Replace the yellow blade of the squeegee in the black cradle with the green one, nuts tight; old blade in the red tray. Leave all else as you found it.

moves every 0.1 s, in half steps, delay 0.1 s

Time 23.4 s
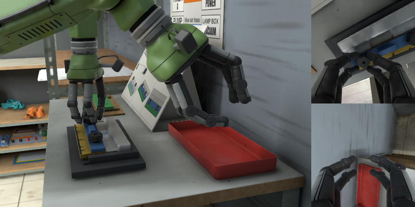C514 R528532372568573498430565471030t518477647i518523647m482523647r482477647e410505375 L461555440500600500479500402017t518516647i518483647m482484647r482516647e387501460

hold
Lt500497500i500503500m500503500r500497500
L498498500498498500500t500494500i500505500m500505500r500495500
Li500505500m500505500r500495500
L498500500500496500500t500494500i500506500m500505500r500495500
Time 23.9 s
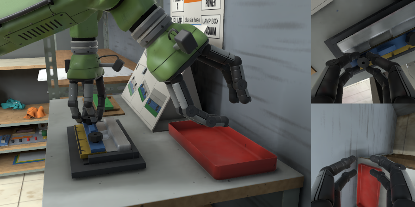C514 R528532372568573498430565471030t518477647i518523647m482523647r482477647e410505375 L461555440500600500480500402010t518512647i518486647m482487647r482514647e387501460

Lt500494500i500506500m500505500r500500499
L498500502500494500500t500494500i500506500m500505500
L498500502500480500500i500506499m500506499
L498500502500462500500t500496498i500506498m500506498r500495499
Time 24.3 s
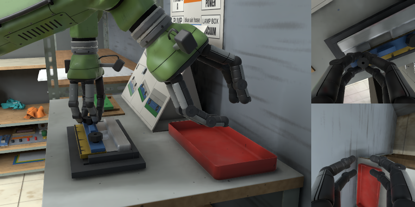C514 R528532372568573498430565471030t518477647i518523647m482523647r482477647e410505375 L461555440500600500485500401000t518507648i518492648m482490647r482513646e387501460

L498500502500432500500t500490495i500514493m500514493r500485495
L498498502500406500500t500483490i500523487m500524487r500476489
L498498500500396500500t500481490i500525486m500525486r500476488
L498498500500394500500
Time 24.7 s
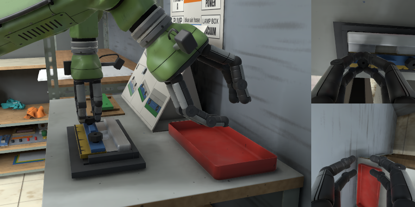C514 R528532372568573498430565471030t518477647i518523647m482523647r482477647e410505375 L461556440500600500541500409000t519504646i518496646m482494646r482507645e387503460

L498496500500394500500t499485492
L498496500500394500500i500522487
L498496502500392500500t498485492
L498496502500394500500
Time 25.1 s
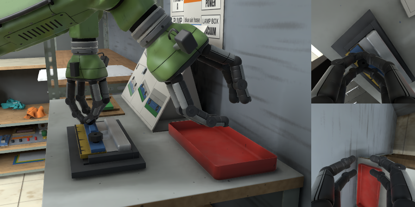C514 R528532372568573498430565471030t518477647i518523647m482523647r482477647e410505375 L461556440500600500594500467000t520503646i518496646m482495645r482506645e388507460

L498496502500394500500
L498496500500394500500
L498496500500394500500
L498496500500394500500
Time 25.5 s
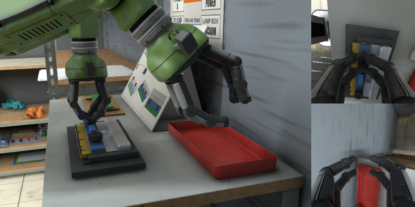C514 R528532372568573498430565471030t518477647i518523647m482523647r482477647e410505375 L461555440500600500589500546000t520503646i518496646m482495645r482506645e388511460

L498496502500394500500
L498496502500392500500
L498498502500394500500
L498498502500394500500
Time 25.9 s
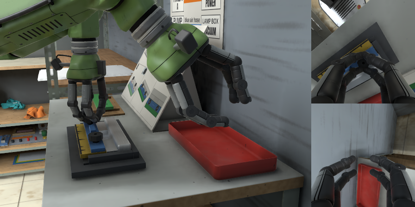C514 R528532372568573498430565471030t518477647i518523647m482523647r482477647e410505375 L461555440500600500527500596000t520503646i518496646m482495645r482506645e389514459

L498496502498394500500
L496496501498392500500
L498496502500392500500
L498496500500394500500
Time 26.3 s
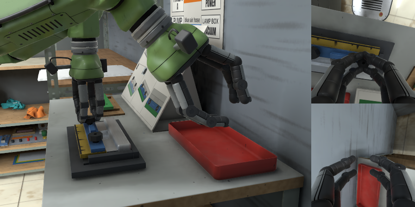C514 R528532372568573498430565471030t518477647i518523647m482523647r482477647e410505375 L461555440500600500448500585000t520503646i518496646m482495645r482506645e390517459

L498496500500394500500
L498496502500394500500
L498496502500394500500
L498498502500394500500
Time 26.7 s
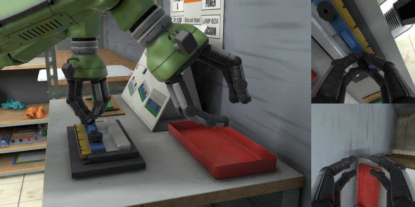C514 R528532372568573498430565471030t518477647i518523647m482523647r482477647e410505375 L461555440500600500402500521000t520503646i518496646m482495645r482506645e391519459

L498498502500394500500
L498496500500400500500
L496496499500438500500
Le491482503
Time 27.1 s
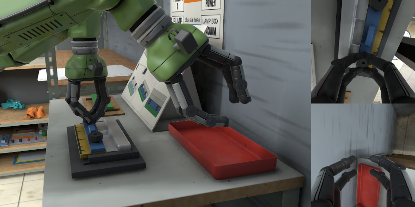C514 R528532372568573498430565471030t518477647i518523647m482523647r482477647e410505375 L461555440500600500414500449000t520503646i518496646m482495645r482506645e392520459

Lt498487493i500519489m500519490r500483492
Lt498489494i500517491m500516492r500486493
Lt499490495i500516492m500515493r500487494
Lt499496497i500509495m500509495r500492496
L498498502500504498500t499506500i500498499m500498499r500502500
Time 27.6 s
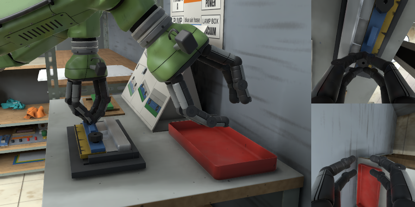C514 R528532372568573498430565471030t518477647i518523647m482523647r482477647e410505375 L461555440500600500416500446000t520502646i518496646m482495646r482507645e392520459

L498498502500512498500t499513501i500489501m500490501r500508502
L496496501500526500500t499513501i500488501m500489501r500509501
L498498502500560500500t499511501i500488501m500489501r500509501
L498500502500592500500t499504500i500494500r500505500
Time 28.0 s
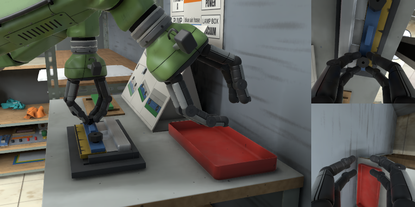C514 R528532372568573498430565471030t518477647i518523647m482523647r482477647e410505375 L461555440500600500408500461013t519515646i518486646m482486646r482514646e391520459

L498500502500606500500t499500500i500499500m500499500r500501500
L498498502500608500500
L498498502500608500500
L496500501500608500500i500501500
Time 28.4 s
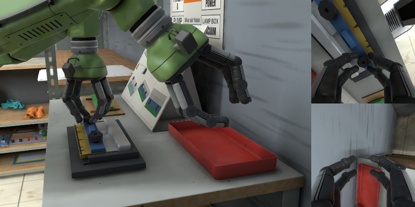C514 R528532372568573498430565471030t518477647i518523647m482523647r482477647e410505375 L461555440500600500408500538018t518517647i518483647m482483646r482517646e391518459

L498500502500608500500
L498498500500608500500
L498498500500608500500
L498500502500608500500
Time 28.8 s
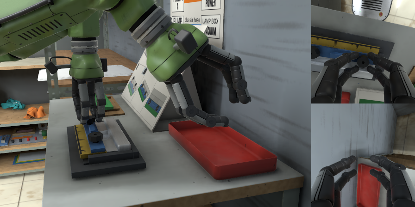C514 R528532372568573498430565471030t518477647i518523647m482523647r482477647e410505375 L461555440500600500466500594017t518517647i518483646m482483646r482517646e390516459

L498498502500608500500
L498498502500608498500
L496498501500608498500
L496498501500608500500
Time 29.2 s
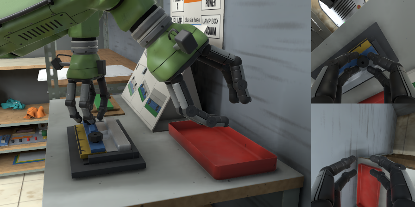C514 R528532372568573498430565471030t518477647i518523647m482523647r482477647e410505375 L461555440500600500547500588017t518517647i518484646m482483646r482517646e389513460

L498498502500608500500
L500498500500608500500
L498500502500608500500
L496500501500608500500
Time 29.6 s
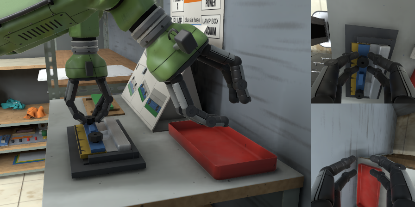C514 R528532372568573498430565471030t518477647i518523647m482523647r482477647e410505375 L461555440500600500597500525017t518517647i518484646m482483646r482517646e389509460

L498498502500608498500
L498498500498608498500
L498498502500608500500
L498498502500608500500
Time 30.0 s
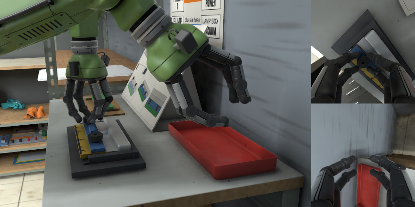C514 R528532372568573498430565471030t518477647i518523647m482523647r482477647e410505375 L461555440500600500584500446017t518517647i518484646m482483646r482517646e388506460

L498498500500608500500
L496500501500608500500
L498500502500608498500
L498498502498600498500
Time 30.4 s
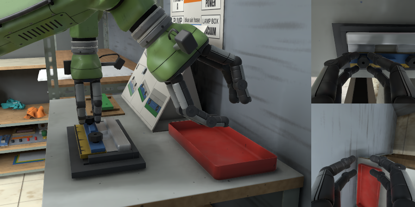C514 R528532372568573498430565471030t518477647i518523647m482523647r482477647e410505375 L461555440500600500517500401017t518517647i518484646m482483646r482517646e387503460

L496498501500562500500
hold
L500498500500502500500
Le498472502
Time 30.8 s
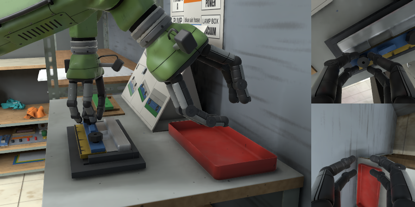C514 R528532372568573498430565471030t518477647i518523647m482523647r482477647e410505375 L461555440500600500479500402017t518517647i518484646m482483646r482517646e387501460

Re502502500 Le498474502
L496498501
hold
Lt500497500i500502500m500502500r500498500
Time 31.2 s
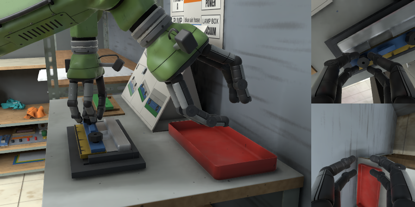C514 R528532372568573498430565471030t518477647i518523647m482523647r482477647e410505375 L461555440500600500479500402017t518517647i518484646m482483646r482517646e387497460

Lt500495500i500505500m500505500r500496500
L498500502500498500500r500496500
Lt500495500i500505500m500505500r500496500
L498500500500496500500t500495500i500505500m500505500r500496500
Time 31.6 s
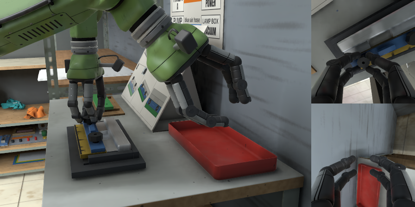C514 R528532372568573498430565471030t518477647i518523647m482523647r482477647e410505375 L461555440500600500480500402009t518512647i518488647m482487646r482513646e387497460

Lt500495500i500505500m500505500r500496500
L496500501498492500500t500494500i500505500m500505500r500495500
L496500501498480500500i500506500m500506500r500495500
L498500502500462500500m500506499r500494500
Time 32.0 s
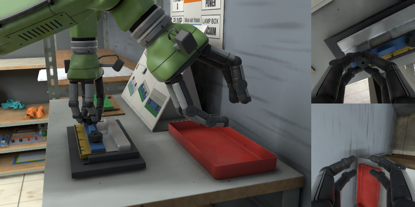C514 R528532372568573498430565471030t518477647i518523647m482523647r482477647e410505375 L461555439500600499486499401001t518508648i518491647m482490648r482510647e387498460

L498500502500434500500t500496498i500504498m500504498r500497499
L498502502500408500500t500489495i500513493m500514493r500488494
L498502502500396500500t500483492i500522488m500523488r500479489
L498500502500394500500t500480489i500527485m500527485r500474486
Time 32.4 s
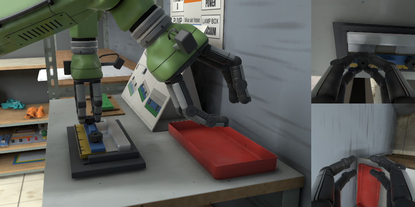C514 R528532372568573498430565471030t518477647i518523647m482523647r482477647e410505375 L461555440500600500540500408000t519506647i518493647m482493647r482507646e387500460

L498498502500394500500r500476487
L498498502500394500500
L498498500500394500500t499484491
L498496500500394500500
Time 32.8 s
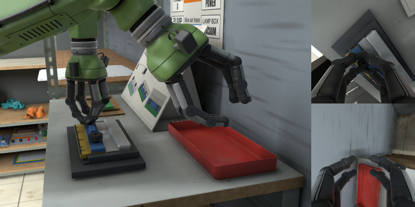C514 R528532372568573498430565471030t518477647i518523647m482523647r482477647e410505375 L461556440500600500594500466000t520503646i518496646m482496646r482505646e387504460

L498496502500394500500
L498498502500394500500
L498498502500394500500
L498498500500394500500
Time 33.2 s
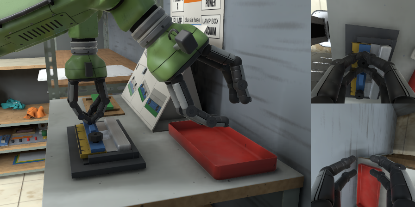C514 R528532372568573498430565471030t518477647i518523647m482523647r482477647e410505375 L461556440500600500589500545000t520503646i518496646m482496646r482505646e387508460

L498498502500396500500
L498496502500396500500
L498496502500394500500
L498498502500394500500
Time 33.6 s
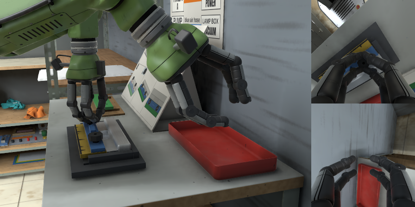C514 R528532372568573498430565471030t518477647i518523647m482523647r482477647e410505375 L461555440500600500529500596000t520503646i518496646m482496646r482505646e388511460

L498498502498396500500
L498498502498394500500
L496498501500394500500
L496496501500394500500
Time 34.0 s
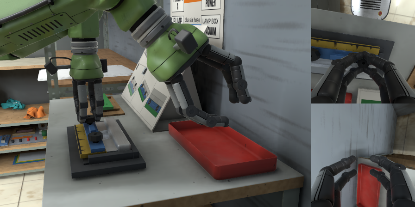C514 R528532372568573498430565471030t518477647i518523647m482523647r482477647e410505375 L461555440500600500451500587000t520503646i518496646m482496646r482505646e389514460

L498498502500394500500
L498498500500394500500
L496496499500394500500
L496498499500394500500
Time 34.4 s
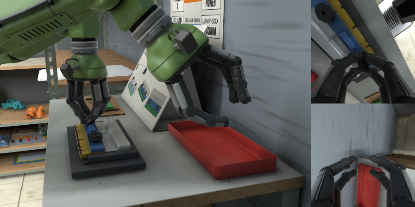C514 R528532372568573498430565471030t518477647i518523647m482523647r482477647e410505375 L461555440500600500403500525000t520503646i518496646m482496646r482505646e390517459

L496498499498394500500
L496496499498402500500
L496498499500440500500
hold
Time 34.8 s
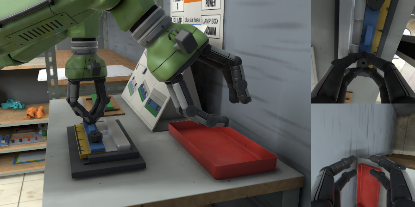C514 R528532372568573498430565471030t518477647i518523647m482523647r482477647e410505375 L461555440500600500412500453000t520503646i518496646m482496646r482505646e391519459

L496498499500498500500t498487493i500520489m500519489r500481490
Lt498485492i500523487m500522487r500479488
Lr500478488
Lt498491495i500516491m500515491r500485492
L496498499500504500500t499504499i500500497m500500498r500500498
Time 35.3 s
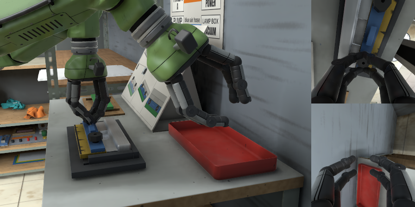C514 R528532372568573498430565471030t518477647i518523647m482523647r482477647e410505375 L461555440500600500414500449000t520503646i518495646m482496646r482505646e391520459

L496498499500514500500t499513501i500490500m500489501r500510501
L498498500500528500500t498514501i500488501m500488501r500511501
L498496500500558500500t498513501i500488501m500488501r500511501
L498498502500586500500t499504501i500492501m500491501r500506501
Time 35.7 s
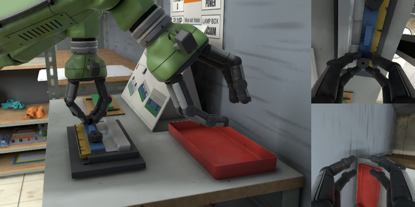C514 R528532372568573498430565471030t518477647i518523647m482523647r482477647e410505375 L461555440500600500407500464013t519515646i518486646m482486646r482514646e391519459

L498500502500598500500i500498500m500497500r500501500
L498500502500600500500t500498500i500501500m500501500r500499500
L498498502500600500500i500502500
L498498502500600500500m500502500r500499500
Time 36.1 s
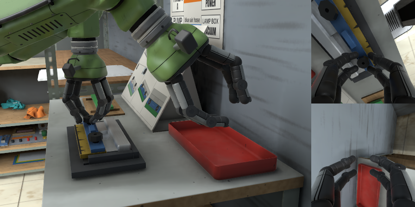C514 R528532372568573498430565471030t518477647i518523647m482523647r482477647e410505375 L461555439500600500407500537018t518517647i518482646m482482647r482517647e390517459

L498498502500600500500
L498500502500600500500m500501500
L498498502500600500500
L498498502500600500500
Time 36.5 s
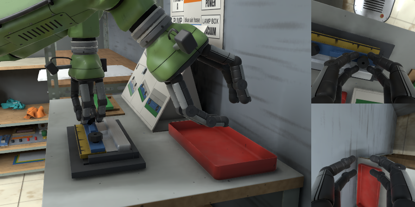C514 R528532372568573498430565471030t518477647i518523647m482523647r482477647e410505375 L461555440500600500459500591017t518517647i518483646m482483647r482517647e390515459

L496500501500600500500
L496500501498598500500
L498498502498600500500
L498498500500600498500
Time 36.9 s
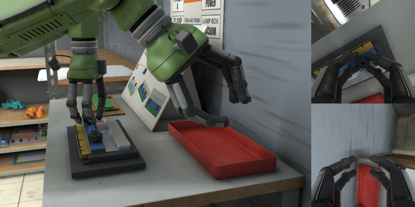C514 R528532372568573498430565471030t518477647i518523647m482523647r482477647e410505375 L461555440500600500534501594017t518517647i518483646m482484647r482517647e389513460

L498498500500600498500
L498498502500600500500
L498498502500600500500
L496500501500600500500
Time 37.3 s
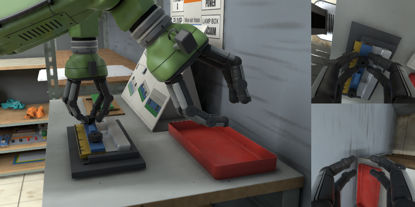C514 R528532372568573498430565471030t518477647i518523647m482523647r482477647e410505375 L461555440500600500590500544017t518517647i518483646m482484647r482517647e388510460

L498498502500600498500
L498498502500598498500
L498498502500600500500
L498500500500600500500
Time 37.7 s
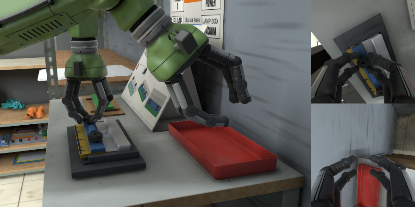C514 R528532372568573498430565471030t518477647i518523647m482523647r482477647e410505375 L461555440500600500595500470017t518517647i518483646m482484647r482517647e388507460

L498500500500600500500
L498498502500594498500
Re502502500 L498498502500558498500e496480501
hold
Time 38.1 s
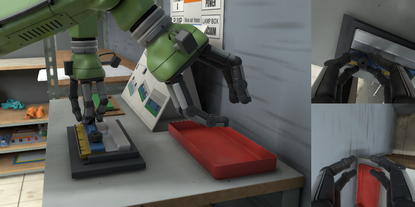C514 R528532372568573498430565471030t518477647i518523647m482523647r482477647e410505375 L461555440500600500553500415017t518517647i518483646m482484647r482517647e387504460

L498498500498502500500
hold
L498498502
Lt500497500i500503500m500503500r500497500
L498500502500498500500t500495500i500505500m500505500r500495500
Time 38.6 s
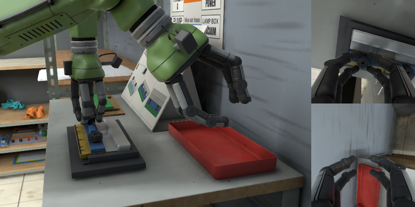C514 R528532372568573498430565471030t518477647i518523647m482523647r482477647e410505375 L461555439500600500550500413017t518517647i518483646m482484647r482517647e387502460

Lt500495500m500505500r500495500
L498498502500498500500t500499500i500501500m500502500r500498500
L498498502500496500500t500494498i500509497m500509497r500491497
L498498502500496500500t500488495i500518492m500518492r500482492
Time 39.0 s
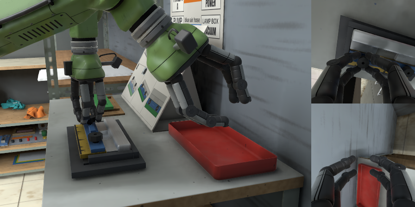C514 R528532372568573498430565471030t518477647i518523647m482523647r482477647e410505375 L461555440500600500551500414008t518512647i518488647m482488647r482512647e387502460

L498498502500492500500t500486493i500521490m500520490r500479490
L498498500500480500500t500488495i500516492
L498496500500464500500t500491496i500513494m500514494r500487494
L498496502500432498500t500493497i500511495m500512495r500489495
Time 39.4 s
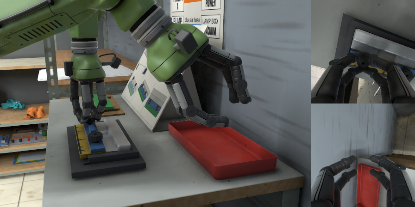C514 R528532372568573498430565471030t518477647i518523647m482523647r482477647e410505375 L461556440500600500558500419000t519507645i518494644m482493645r482506645e387502460

L498498502500404498500t500496498i500506497m500507497r500493497
L498498500500394500500t500497499i500505498m500506498r500494498
L498498500500392500500i500504499m500505498r500495498
L498498500500392500500
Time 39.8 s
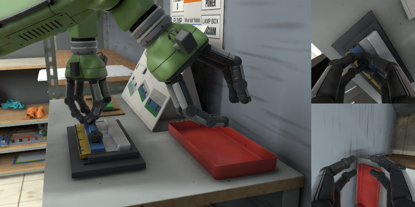C514 R528532372568573498430565471030t518477647i518523647m482523647r482477647e410505375 L461555440500600500596500470000t519508645i518493645m482493645r482507645e387505460

L498498502500390500500t499498499i500504499m500504498r500496498
L498498502500390500500t499499500i500502499m500503499r500497499
L496498501500392500500i500501500m500502500r500499500
L496498501498392500500t500499500m500501500
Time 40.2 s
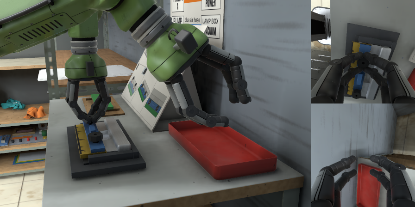C514 R528532372568573498430565471030t518477647i518523647m482523647r482477647e410505375 L461555440500600500586500551000t519508646i518493645m482492646r482507645e388509460

L498500502498390500500t500499500i500500501r500499500
L498500502500392502500t500500499m500500499r500499500
L498500502500392502500t500501500i500499500r500500499
L498500502500392500500r500501500
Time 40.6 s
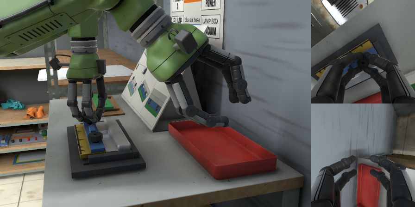C514 R528532372568573498430565471030t518477647i518523647m482523647r482477647e410505375 L461555440500600500520500598000t519508646i518492646m482492646r482508646e389512460

L498498502500392500500
L498498502500390500500t500499500i500501500m500501500r500499500
L498498502500390500500m500502500
L496500499500392500500i500502499r500498499
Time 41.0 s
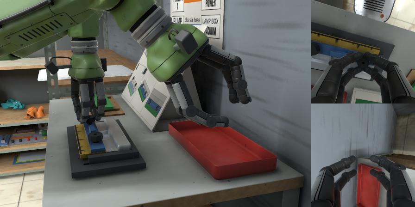C514 R528532372568573498430565471030t518477647i518523647m482523647r482477647e410505375 L461555440500600500441500581001t519509646i518492646m482492645r482509646e390515459

L498500500500392500500i500501500
L498498502500392500500m500501500r500499500
L496498501500392500500
L498500502500392500500t499500500i500500499m500499500r500499500
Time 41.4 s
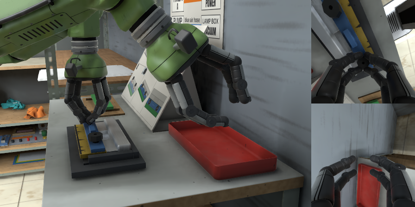C514 R528532372568573498430565471030t518477647i518523647m482523647r482477647e410505375 L461555440500600500401500511001t519509646i518492646m482492646r482508646e391517459

L498498502500398500500r500500499
L496494501500438498500
L498488500500480498500i500500501r500501500
L498484500
